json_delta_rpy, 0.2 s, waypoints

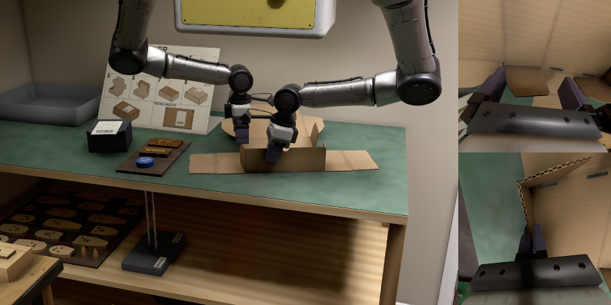R 252 15 890, -7 23 -97, 94 33 1, 3. L 380 141 900, 2 -2 -100, -94 -34 -1, 94. Base. Camera -1067 -268 1468, 88 27 -39, 29 -96 -1

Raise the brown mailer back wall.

{"right": {"position": {"x": -2.1, "y": -1.1, "z": -9.0}, "rotation": {"roll": -0.2, "pitch": 0.3, "yaw": 0.1}, "grip": 0.00}, "left": {"position": {"x": -20.8, "y": -7.5, "z": 12.0}, "rotation": {"roll": -0.7, "pitch": 2.0, "yaw": -0.5}}, "base": {"forward": 0.0, "left": -0.1, "turn_left": 0.0}}
